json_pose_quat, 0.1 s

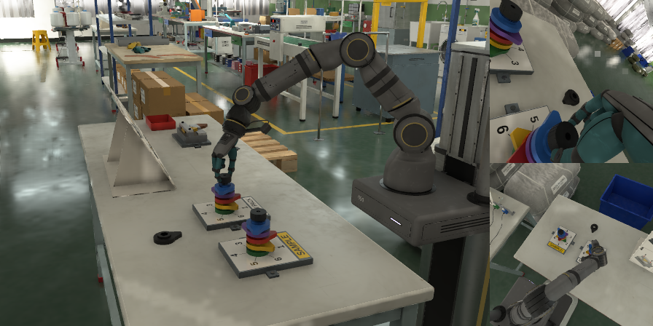R 545 -139 115, 0 0 -100, 88 47 0, 17, tips 11 18 104, 13 59 105, 6 36 57. Base. Camera 942 1053 585, -34 -88 -32, -93 36 0
{"arm": {"position": [0.545, -0.139, 0.115], "rotation": [0.002, -0.514, -0.858, 0.000], "gripper": 0.017, "thumb": [0.011, 0.018, 0.104], "index": [0.013, 0.059, 0.105], "middle": [0.006, 0.036, 0.057]}, "base": [0.000, 0.000, 0.000]}

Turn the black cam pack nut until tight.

{"arm": {"position": [0.544, -0.140, 0.115], "rotation": [0.002, -0.740, -0.673, 0.000], "gripper": 0.002, "thumb": [0.015, 0.038, 0.099], "index": [0.015, 0.042, 0.100], "middle": [0.006, 0.036, 0.056]}}
